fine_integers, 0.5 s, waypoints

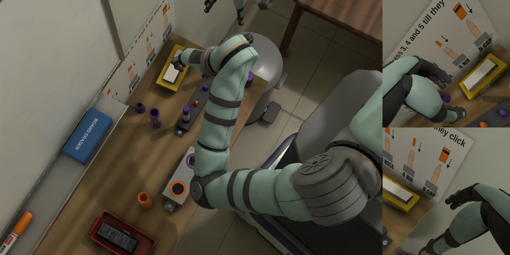R 513 -20 134, -10 32 -94, 95 30 0, 79, tips 12 -6 104, 17 85 105, 3 85 105. L 462 151 154, 0 1 -100, -95 -30 0, 43, tips 12 -11 104, 18 -67 105, 4 -68 105. Base. Camera 136 515 1234, 21 -23 -95, -74 -67 0
51341,-2046,13397,-16853,-22959,-2950,7921,1249,-650,10446,1732,8519,10538,291,8543,10544,46163,15080,15434,-25323,18491,67,4344,1247,-1137,10449,1800,-6729,10545,388,-6754,10529,0,0,0

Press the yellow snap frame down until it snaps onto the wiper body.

done
